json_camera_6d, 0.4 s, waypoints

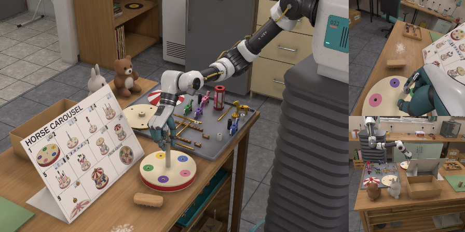R -22 99 1583, 23 92 31, -71 38 -59, 15, tips 15 26 125, 16 68 126, 6 43 74, -10 41 66, -21 39 59. Base. Camera 1860, 0 -84 -54
{"arm": {"position": [-0.022, 0.099, 1.583], "rotation": [0.661, 0.083, -0.746, -0.713, 0.379, -0.590], "gripper": 0.015, "thumb": [0.015, 0.026, 0.125], "index": [0.016, 0.068, 0.126], "middle": [0.006, 0.043, 0.074], "ring": [-0.010, 0.041, 0.066], "little": [-0.021, 0.039, 0.059]}, "base": [0.000, 0.000, 0.000]}

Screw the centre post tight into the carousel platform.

{"arm": {"position": [-0.025, 0.099, 1.581], "rotation": [0.940, -0.256, -0.226, -0.057, 0.536, -0.843], "gripper": 0.015, "thumb": [0.015, 0.025, 0.125], "index": [0.016, 0.067, 0.126], "middle": [0.006, 0.043, 0.075], "ring": [-0.010, 0.041, 0.066], "little": [-0.021, 0.039, 0.060]}, "base": [0.000, 0.000, 0.000]}
